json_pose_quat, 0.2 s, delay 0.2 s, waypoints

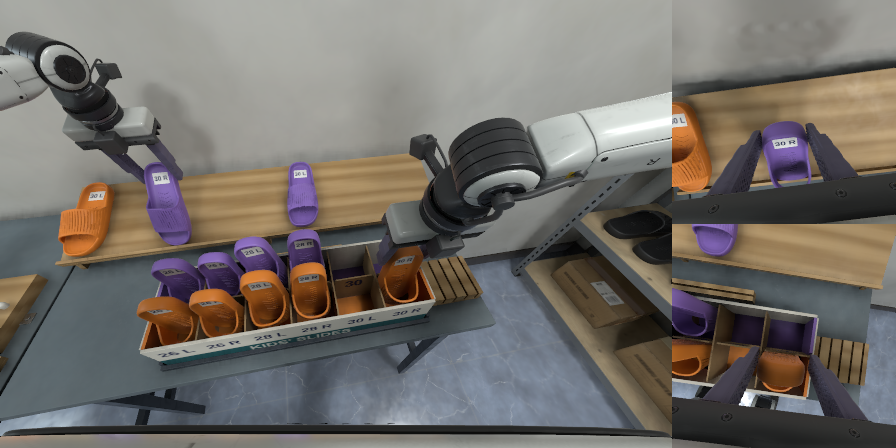R 397 -124 168, 26 6 -96, 18 -98 -1, 72. L 604 410 184, 25 5 -97, 19 -98 0, 64. Base. Head 0 50. Camera 147 0 552, 64 0 -77, 0 -100 0
{"right": {"position": [0.397, -0.124, 0.168], "rotation": [0.017, -0.987, -0.087, -0.131], "gripper": 0.072}, "left": {"position": [0.604, 0.410, 0.184], "rotation": [0.012, -0.987, -0.094, -0.130], "gripper": 0.064}, "base": [0.000, 0.000, 0.000], "head": [0.001, 0.873]}

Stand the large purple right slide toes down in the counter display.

{"right": {"position": [0.397, -0.124, 0.188], "rotation": [0.011, -0.988, -0.088, -0.127]}, "left": {"position": [0.534, 0.400, 0.214], "rotation": [0.011, -0.988, -0.093, -0.122], "gripper": 0.061}, "head": [0.015, 0.878]}
